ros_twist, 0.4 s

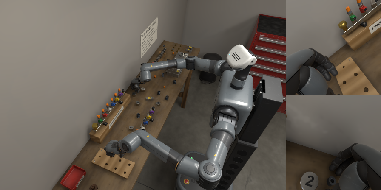R 715 -174 16, 0 0 -100, 88 -48 0, 39, tips 17 19 124, 26 74 125, 6 74 125, -13 40 67. L 560 464 161, 0 0 -100, -100 7 0, 41, tips 17 -18 124, 26 -75 124, 6 -76 125, -13 -40 67. Base. Camera 211 963 1194, 26 -66 -71, -93 -36 0

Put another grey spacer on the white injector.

right_twist: {linear: {x: 0.000, y: 0.000, z: -0.002}, angular: {x: 0.00, y: 0.00, z: 0.00}}
right_gripper: {position: 0.022}
right_thumb: {thumb_x: 0.000, thumb_y: 0.008, thumb_z: 0.000}
right_index: {index_x: -0.001, index_y: -0.014, index_z: 0.000}
right_middle: {middle_x: 0.000, middle_y: -0.014, middle_z: 0.000}
right_ring: {ring_x: 0.000, ring_y: 0.000, ring_z: 0.000}
left_twist: {linear: {x: 0.000, y: 0.000, z: 0.000}, angular: {x: 0.00, y: 0.00, z: 0.00}}
left_gripper: {position: 0.041}
left_thumb: {thumb_x: 0.000, thumb_y: 0.000, thumb_z: 0.000}
left_index: {index_x: 0.000, index_y: 0.000, index_z: 0.000}
left_middle: {middle_x: 0.000, middle_y: 0.000, middle_z: 0.000}
left_ring: {ring_x: 0.000, ring_y: 0.000, ring_z: 0.000}
cmd_vel: {linear: {x: 0.000, y: 0.000}, angular: {z: 0.000}}
